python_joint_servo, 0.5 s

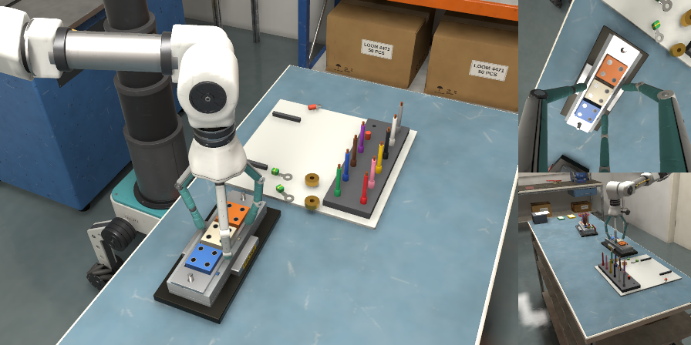R joints 31 58 -47 97 61 -84 26, 506 -431 69, -1 0 -100, 100 6 -1, 78, tips 0 -47 200, 39 22 199, -39 22 199. Torso joints 511. Base. Camera 868 -935 754, -37 64 -67, 89 46 -5
arm.servo_j([0.543, 1.009, -0.816, 1.693, 1.073, -1.466, 0.454])
arm.gripper.move(0.078)
arm.move_thumb(0.000, -0.047, 0.200)
arm.move_index(0.039, 0.022, 0.199)
arm.move_middle(-0.039, 0.022, 0.199)
torso.move(0.511)
base.move(0.000, 0.000, 0.000)

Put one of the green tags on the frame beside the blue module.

arm.servo_j([0.578, 1.027, -0.828, 1.755, 1.098, -1.504, 0.304])
arm.gripper.move(0.056)
arm.move_thumb(0.000, -0.034, 0.200)
arm.move_index(0.029, 0.017, 0.199)
arm.move_middle(-0.029, 0.017, 0.199)
